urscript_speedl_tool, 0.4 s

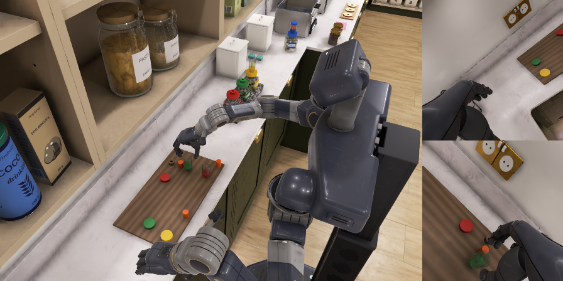R -92 945 936, 0 100 0, -96 0 27, 45, tips 15 16 124, 23 77 125, 7 77 125, -10 40 66, -22 39 60. L -102 788 386, 0 100 0, 90 0 -44, 96, tips 15 12 123, 21 -106 124, 4 -106 125, -13 -107 122, -28 -104 102. Base. Camera 1047, 0 68 73, 100 0 0

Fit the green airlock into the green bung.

speedl(in_tool([0.001, 0.002, 0.077, 0.00, 0.00, 0.00]), a=5) # right
rq_move(134) # right
set_thumb([0.000, 0.000, 0.000]) # right
set_index([0.000, 0.000, 0.000]) # right
set_middle([0.000, 0.000, 0.000]) # right
set_ring([0.000, 0.000, 0.000]) # right
set_little([0.000, 0.000, 0.000]) # right
speedl(in_tool([0.000, 0.000, 0.000, 0.00, 0.00, 0.00]), a=5) # left
rq_move(0) # left
set_thumb([0.000, 0.000, 0.000]) # left
set_index([0.000, 0.000, 0.000]) # left
set_middle([0.000, 0.000, 0.000]) # left
set_ring([0.000, 0.000, 0.000]) # left
set_little([0.000, 0.000, 0.000]) # left
set_base([0.000, 0.000, 0.000])
